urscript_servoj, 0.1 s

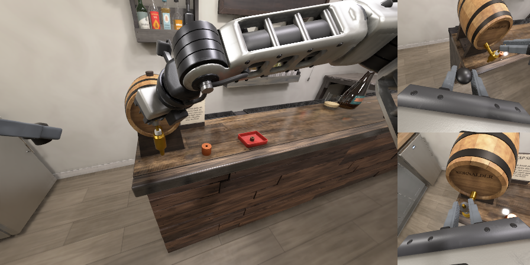R joints 128 32 -102 122 -105 59 72, 447 -7 200, 67 36 -66, 47 -88 0, 22. L joints 97 71 -58 136 -90 76 39, 391 181 226, 66 -37 -66, -50 -87 -1, 32. Torso joints 427. Base. Head -17 33. Camera 125 -26 351, 80 -24 -54, -29 -96 0
servoj([2.2298, 0.5625, -1.7862, 2.1247, -1.8324, 1.0250, 1.2641]) # right
rq_move(204) # right
servoj([1.6956, 1.2462, -1.0065, 2.3695, -1.5704, 1.3305, 0.6785]) # left
rq_move(180) # left
set_torso([0.427])
set_base([0.000, 0.000, 0.0000])
set_head([-0.2909, 0.5749])

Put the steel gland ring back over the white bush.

servoj([2.2203, 0.5624, -1.7914, 2.1325, -1.8513, 1.0230, 1.2763]) # right
rq_move(254) # right
rq_move(203) # left
